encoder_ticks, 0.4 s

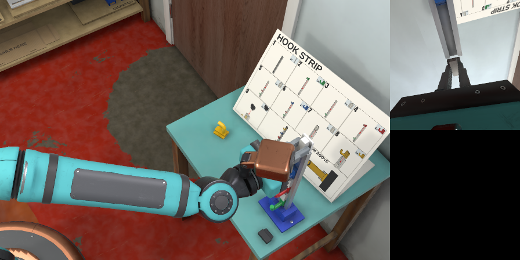R joints 53 4 108 123 36 -130, 638 -578 369, 92 -39 0, 39 92 -2, 16. Camera 84 -691 1243, 45 31 -84, 57 -82 0
2649,2093,3273,3445,2462,573,16

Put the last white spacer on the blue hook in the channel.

2647,2096,3280,3466,2469,561,0
